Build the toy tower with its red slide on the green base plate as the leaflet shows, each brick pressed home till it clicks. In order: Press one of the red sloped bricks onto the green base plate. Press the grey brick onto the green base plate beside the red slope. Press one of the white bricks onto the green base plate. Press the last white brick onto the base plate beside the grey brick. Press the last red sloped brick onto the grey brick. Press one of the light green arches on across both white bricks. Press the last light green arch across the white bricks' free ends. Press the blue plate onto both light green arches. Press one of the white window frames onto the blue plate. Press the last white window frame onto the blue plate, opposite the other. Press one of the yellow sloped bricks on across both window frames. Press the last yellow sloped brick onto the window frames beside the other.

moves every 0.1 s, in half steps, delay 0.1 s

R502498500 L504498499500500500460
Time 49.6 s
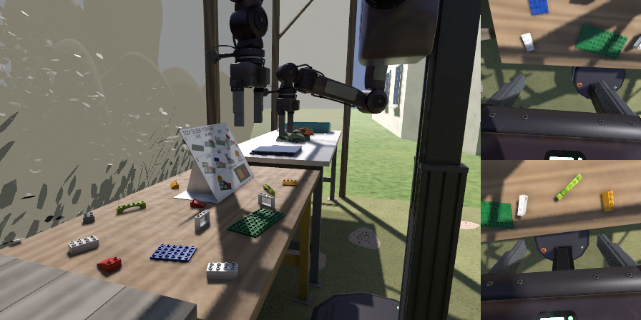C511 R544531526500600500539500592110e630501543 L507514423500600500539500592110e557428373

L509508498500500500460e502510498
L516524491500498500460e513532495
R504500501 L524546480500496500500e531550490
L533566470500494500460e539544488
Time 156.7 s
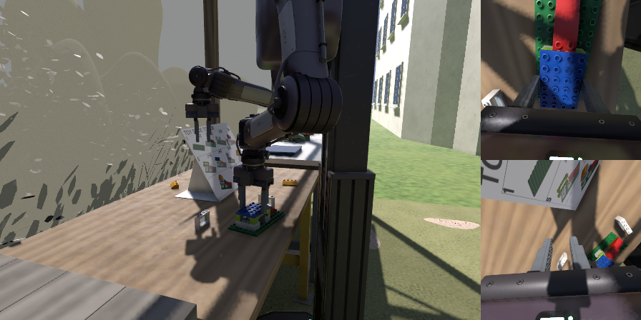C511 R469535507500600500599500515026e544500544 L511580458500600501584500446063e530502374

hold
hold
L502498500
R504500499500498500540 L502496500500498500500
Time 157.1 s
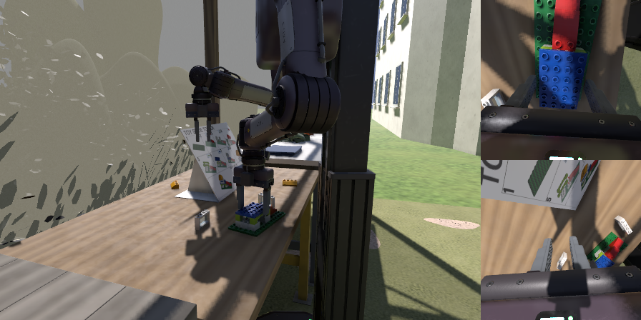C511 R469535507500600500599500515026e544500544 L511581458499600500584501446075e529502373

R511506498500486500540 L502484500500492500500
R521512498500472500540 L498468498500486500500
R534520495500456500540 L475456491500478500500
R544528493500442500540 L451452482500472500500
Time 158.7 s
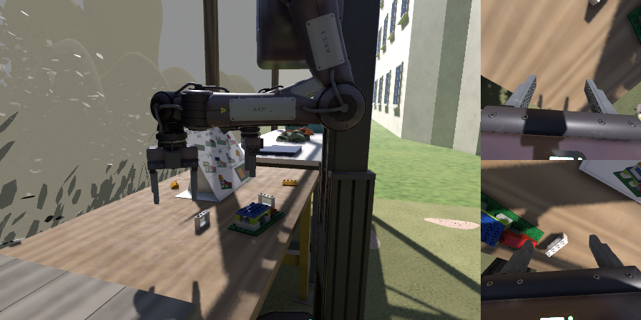C511 R511564502500600500479500598086e588478532 L462558413501600500597499524075e551503401

R554540495500440500500 L465484391498468502500
R544534495500444500500 L467484393500468502500
R532528494500454500500 L471484404500470500500
R521522498500466500500 L472486417498472500500
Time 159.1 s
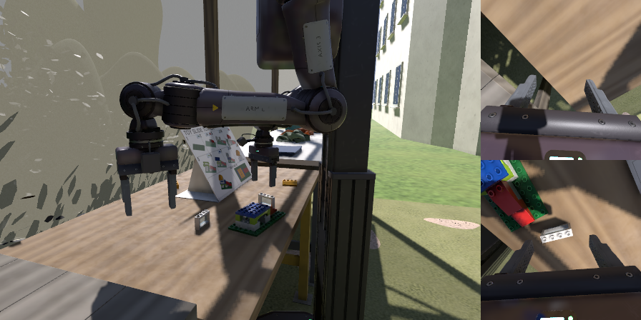C511 R522572501500600500438500579086e588473543 L456554390500600500588500547075e544505409

R511514498500480500500 L479490434498476502500
R504508499500492500500 L485492452498482502500
L493494472500490502500
R502500500500500500500 L497496485500496502500
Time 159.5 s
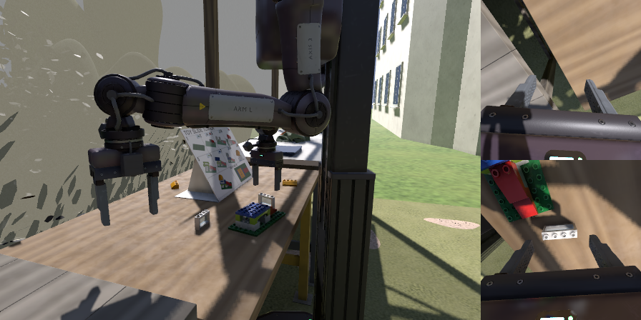C511 R524575501500600500428500570086e585473547 L451552377500600500580500561075e535506408

hold
hold
hold
hold
R503518496
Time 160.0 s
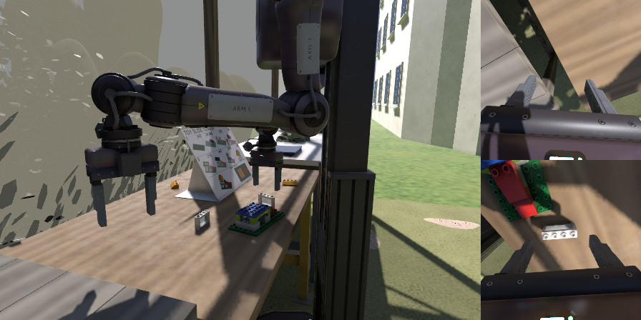C511 R524575501500600500428500570086e585473547 L451552376500600499579501561075e534506408

R503536496500500500493
R503546496
R503548496
R502544498
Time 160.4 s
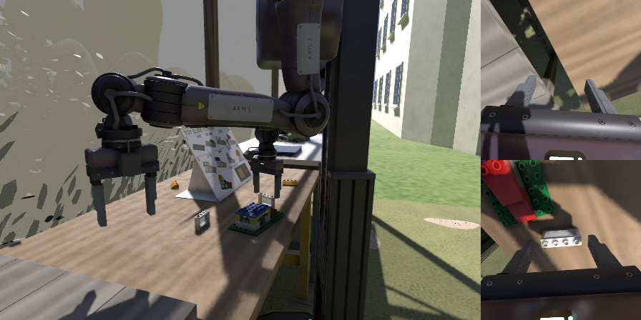C511 R524583500500600500428500570079e584477544 L451552376500600499579501561075e534506408

R502534500
R502522500
R502512500
hold
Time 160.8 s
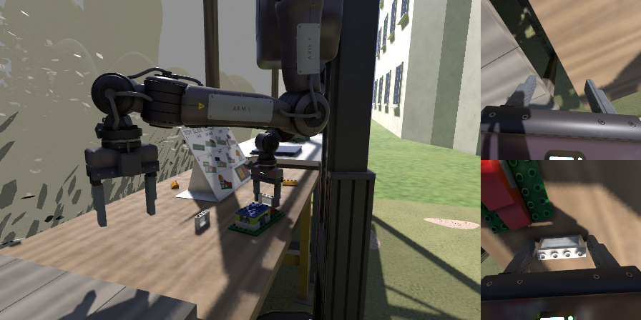C511 R524590500500600500428500570079e583480542 L451552376500600499579501561075e534506408

hold
R500498500500500502460
R500500500500500500460
R502500500500500500460
hold
R502498498500500500460
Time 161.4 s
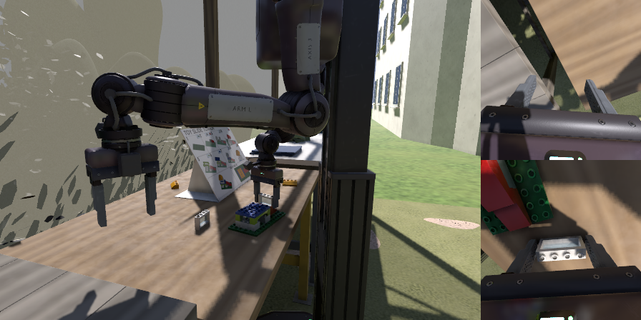C511 R524590500500600500429500570066e582480541 L451552376500600499579501561075e534506408

R502500498500500500490
R500500500500500500490
R500500500500500500490
hold
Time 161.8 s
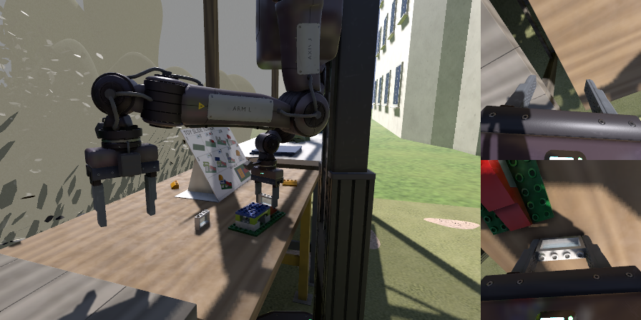C511 R524590500500600500428500570063e582480541 L451552376500600499579501561075e534506408

hold
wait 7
R502482500
R502464500500496500500
R500454498500486500500
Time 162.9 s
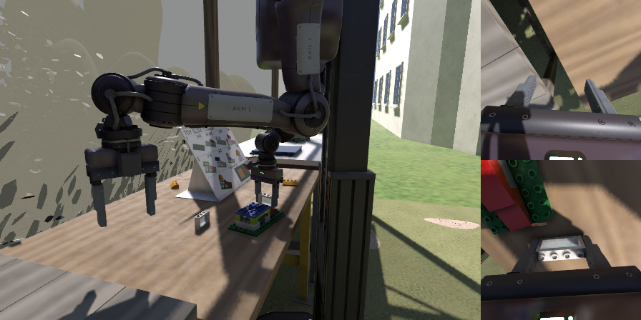C511 R524589500500600500428500570063e583480542 L451552376500600499579501561075e534506408

R500450492500472500500
R492448480500454500500
R486448469500440500500
R480458457500434500500
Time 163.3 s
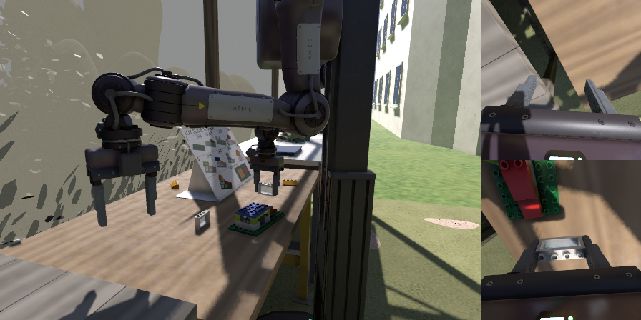C511 R523577497500600500412500547063e576478554 L451552376500600499579501561075e534506408

R476470448500434500500
R475480442500434500500
R476488438498436500500
R476494438498436500500
